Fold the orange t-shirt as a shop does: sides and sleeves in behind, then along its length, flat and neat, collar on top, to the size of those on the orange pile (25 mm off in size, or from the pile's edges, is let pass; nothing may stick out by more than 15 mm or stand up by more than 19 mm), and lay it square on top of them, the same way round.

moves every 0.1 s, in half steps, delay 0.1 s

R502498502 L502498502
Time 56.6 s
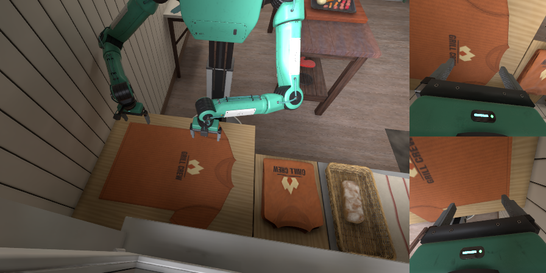C560 R410715398500600500401500515110e377660486 L499709371500600500599500485110e588667397

R499498496500504500500 L505498495
R493496484500512500495 L511498486500500500495
R487496475500518500500 L517500475
R484496468500522500497 L521500467500500500497
R481494462500526500500 L522498460
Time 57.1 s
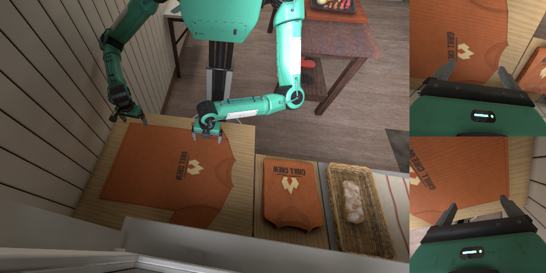C560 R407715394500600500403500525102e378661484 L501709367501600500599499485102e589666396

R476494458500530500496 L525498456500500502496
R475494454500532502500 L528498453
R475494454500534502497 L528500453498500500496
R475496454500534500500 L528498453
R474496456500532500497 L527498455
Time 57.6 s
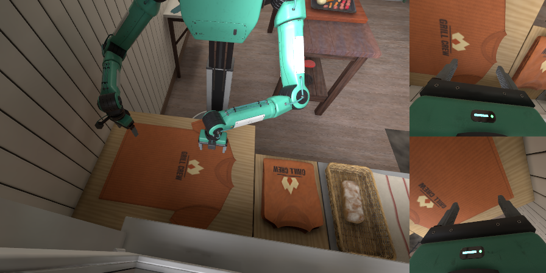C560 R399714381500600500416500555095e383666472 L508710353500600500599500485094e592662393

R476494456500530500500 L525498456
R477494461498528502500 L522500460500500500496
R482494468498522502500 L521500467
R487494475500518500500 L518498473
R493496484500512500500 L511496484
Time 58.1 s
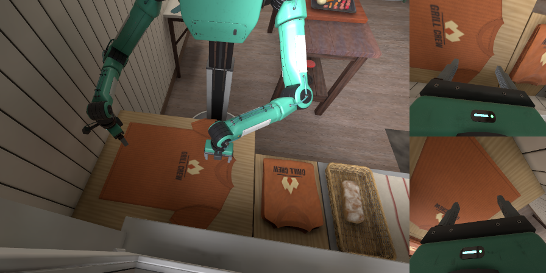C560 R394713371500600500431500572092e386667465 L513710343500600500599500485090e593659391

R497498493500506502497
R502498500500502502497 L504498501
hold
hold
R502498502
hold
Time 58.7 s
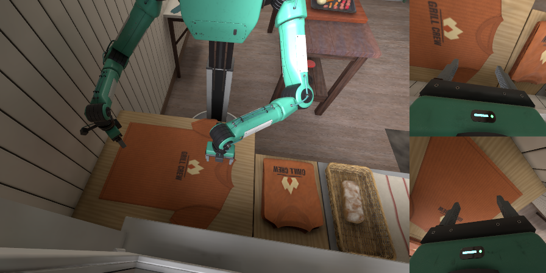C560 R393713369500600500434500575089e387667462 L514710341500600500599500485090e594659390

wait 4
R503494505 L503496505
hold
hold
hold
R498496498500504500500 L504498499500506502500
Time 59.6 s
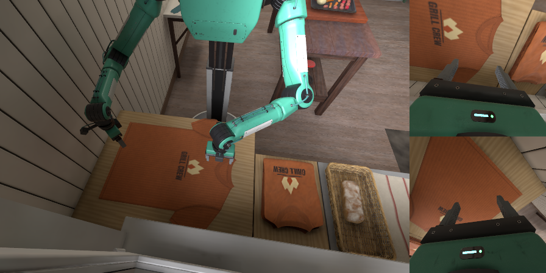C560 R393713370500600500434500575089e387667463 L514709341500600500599500485090e594659391

R495496493500508500500 L505498495500514502497
R492494488500510500500 L506496491500518500500
R490494488500512500497 L506496491500520500500
R488494487500512500500 L506496491500524500500
R487492485500514500500 L506496489500526500497e501480486
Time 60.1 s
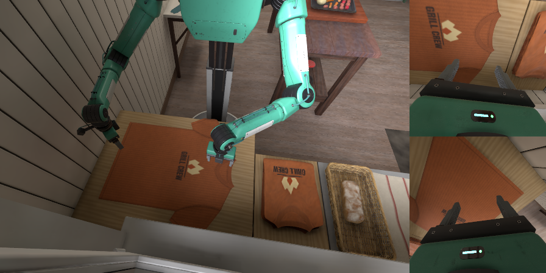C560 R390712367500600501441500580086e388667459 L514709339500600500596500470087e594657389

R485490483498516500500 L507494487500528500500
R485492481498518502496 L509494485500530500500
R483494482500518502500 L509496485498534500500
R484492480500518500500 L509496484498534500495
R482490478500520500500 L509494484500536500500
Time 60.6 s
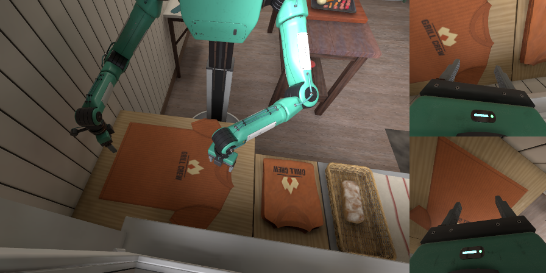C560 R385711362500600500454500589082e390666454 L516709335500600500583500444079e595652386

R482490478500520500495 L507494483500536500500
R480490478500520500500 L508494481500536500500
R480492478500522502500 L507494483500538502495
R480490478500522502500 L507494483500540502500
R480490478500522500495 L510494482500538500500
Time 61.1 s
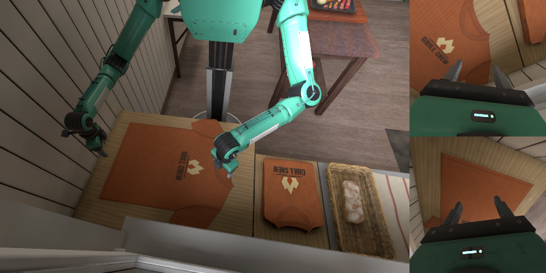C560 R380709356500600500470500595077e391664448 L517707330500600500561500421074e595649384

R480490478500522500500 L510494482500538500500
R480490478500520502500 L509494484500536500496
R482492480500518502500 L509494484498536500500
R482492480498518500496 L507494485498534500500
R482490480498520500500 L507494485500534500500
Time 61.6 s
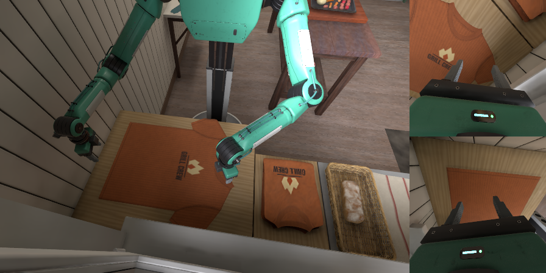C560 R374707349500600501489499599072e393661440 L519707325500600500530500405070e594645382

R483490482500518502500 L507496487500532500496
R487492483500516502500 L509496487500528500500
R489492485500514500497 L507496487500526500500
R489492485500514500500 L506494489500524500500
R490494490500512500500 L506494491500522500500
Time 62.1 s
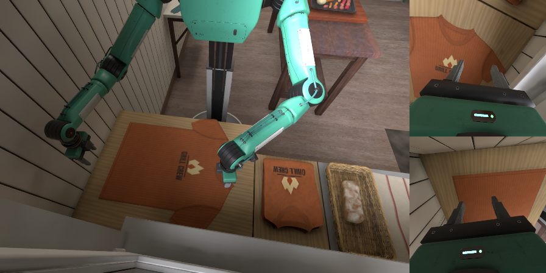C560 R369706344500600500506500600065e395657434 L520706320500600500501500400066e593642380

R492494490500510502500 L505496493500520500500
R493494493500510502500 L505498495500516500497e493486493
R496494497 L504498499498510502500
hold
L504498503500500500500
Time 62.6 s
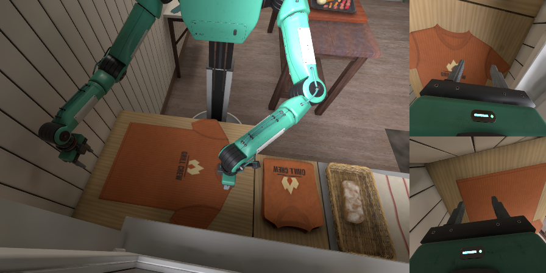C560 R366705341500600500515500599065e395655430 L521705318500600500485500401063e593640378

hold
hold
hold
R504500501 L502500502
R504506501e502502490 L502508502e492512500
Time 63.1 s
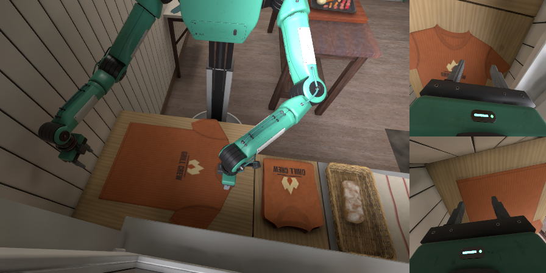C560 R366705341500600500515500599065e395655430 L521705318500600500485500401063e593640378

R504516503e502514492 L502518502e492524500
R501528504e502528492 L504530503e492534498
R502538502e504536491 L502538502e492540498
R502548502e506540491 L502548502e492546500
R504548503e506538491 L502548500e490546500
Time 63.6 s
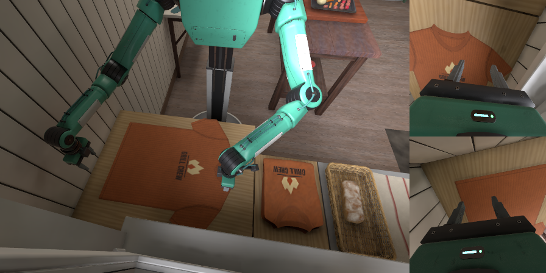C560 R366715341500600500515500599065e395663430 L521715318500600500485500401063e593649379

R504542503e504536491 L504544503e492542500
R504536503e504534491 L504538503e492538498
R502536502e504534491 L504538503e492540498
R504538503e504536491 L502540502e492542498
R504536503e504536491 L502538502e492540498
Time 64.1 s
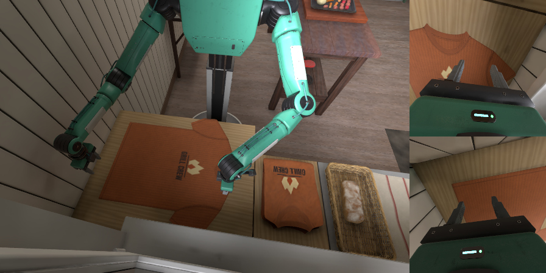C560 R366726341500600500515500599065e395672430 L521726318500600500485500401063e592658379

R502536502e504536491 L502538502e492540498
R502538502e504536491 L502538502e492542498
R504536503e504538493 L502538502e494542499
R504538503e504538493 L504540503e494542499
R502540502e504538493 L504540503e494542499
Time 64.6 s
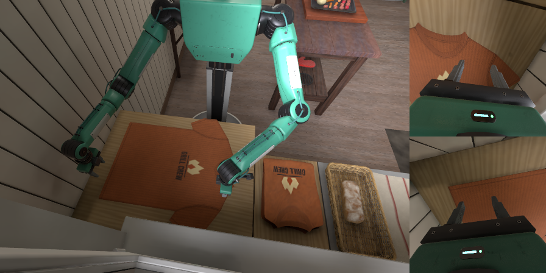C560 R366738341500600500515500599065e396686430 L521738318500600500485500401063e592672379

R502542502e504538491 L502542502e492542498
R502538502e504538493 L502540500e492542498
R504538503e504538493 L502538502e492542498
R504536503e504538493 L502536502e494542499
R504536503e504538493 L502536502e494542499
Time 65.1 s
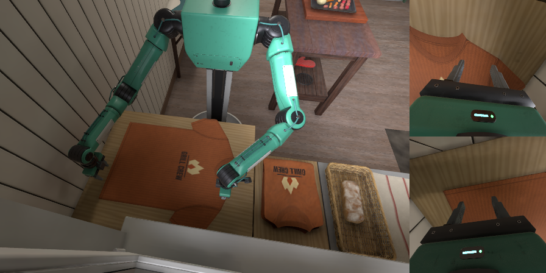C560 R366750341500600500515500599065e395698430 L521750318500600500485500401063e592684379

R502530502e502536492 L504532503e495538497
R502520502e502528492 L504522503e496530497
R502508502e502514492 L502510500e495516497
hold
R502498502
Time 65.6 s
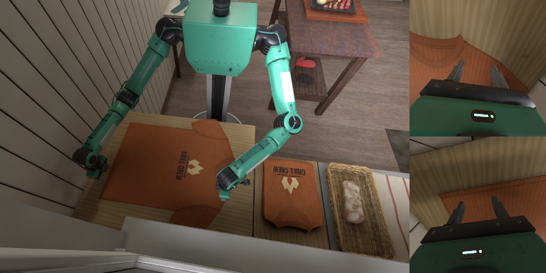C560 R366755341500600500515500599065e395704430 L521755318500600500485500401063e593690378

hold
hold
L502500502
R502502502 L502504502
R502508502 L502508502
R502514500 L502514502
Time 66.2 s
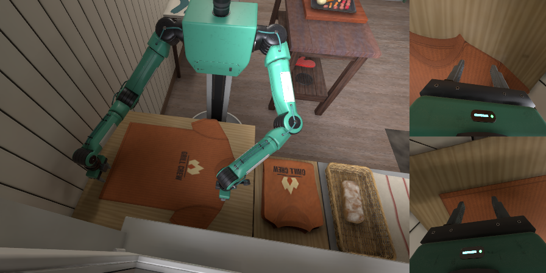C560 R366755341500600500515500599065e395704430 L521756318500600500485500401063e593690378

R502518500 L502520500
R500522500 L502524500
R500524500 L500526500
R500524500 L500526502
R500522500 L502524500
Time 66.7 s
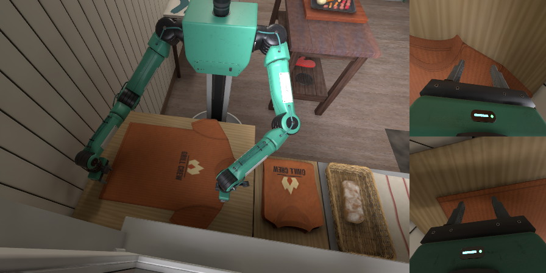C560 R366761340500600500515500599065e397705429 L521761318500600500485500401063e591692379

R502520500 L502520500
R502514500 L502516500
R502508500 L500512502
R502502500
hold
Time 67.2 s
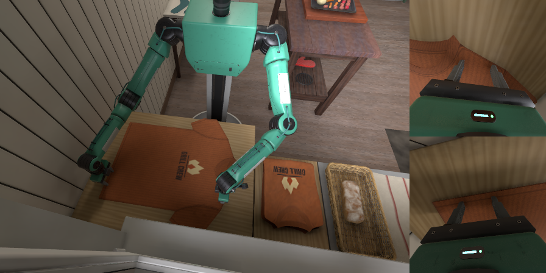C560 R365767340500600500515500599065e398705427 L520767317500600500485500401063e589694380

hold
hold
R502500502 L504502501
R502504502 L504506501
R504506503 L502506502
R504504503500500500497 L502504502
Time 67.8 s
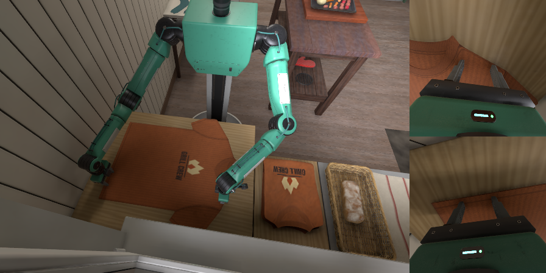C560 R365768340500600500515500599065e399705427 L520768317500600500485500401063e588695380

L502502502
hold
L502502502
R502500502
hold
R502500502500500500503
hold
R502500502500500500497
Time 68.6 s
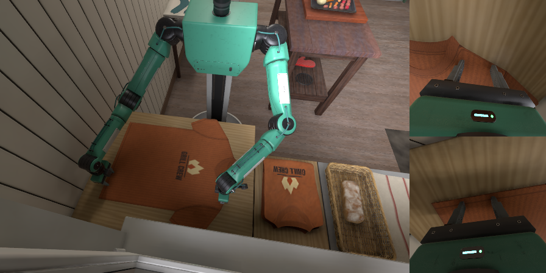C560 R365768340500600500515500599065e399705427 L520768317500600500485500401063e588695380

hold
hold
R504500503500500500494 L502502502500500500492
hold
R501502504
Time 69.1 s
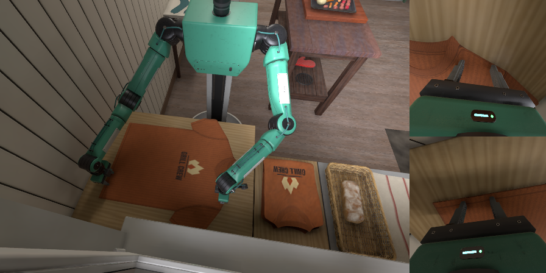C560 R365768340500600500515500599056e399705427 L520768317500600500485500401056e588695380

L502502502500500500503
hold
hold
R502500502500500500493 L502502502498500500490
L502502502498500500490
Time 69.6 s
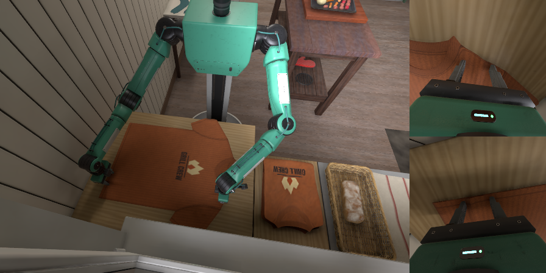C560 R365768340500600500515500599056e399705427 L520768317500600500485500401058e588695380

L502502502500500500496
L504502501500500502504
hold
R501502504500500500503
R501502504
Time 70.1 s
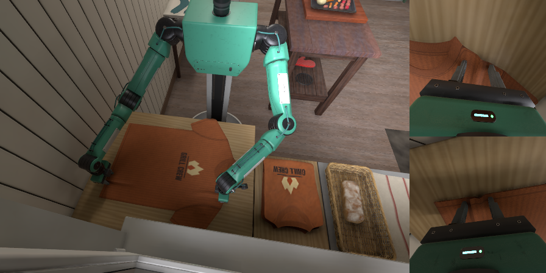C560 R365768340500600500514500599052e399705427 L520768317499600500485500401052e588695380

R501500504500502500490 L502504502500500500490
R501502504500502500490 L502504502500500500490
R502502502500500500496
R502502502500500500503 L504502501500500500503
R502502502502500500493 L504502501500500500496
